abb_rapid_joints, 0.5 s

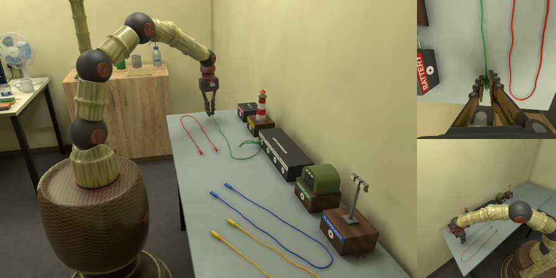R joints -58 17 35 68 0 56 -56, 388 570 854, 4 5 -100, -91 -40 -5, 10. Torso joints 60. Base. Camera 585 -881 1452, -13 88 -46, 99 14 -1
MoveAbsJ [-57.9,17.4,35.3,67.5,-0.1,55.7,-55.9], vmax, fine, tool0;
g_MoveTo 10.2;
Set_torso [60.4];
Set_base [0.0,0.0,0.0];

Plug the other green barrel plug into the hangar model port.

MoveAbsJ [-51.6,-2.7,44.0,85.5,-0.4,33.5,-53.1], vmax, fine, tool0;
g_MoveTo 0.3;
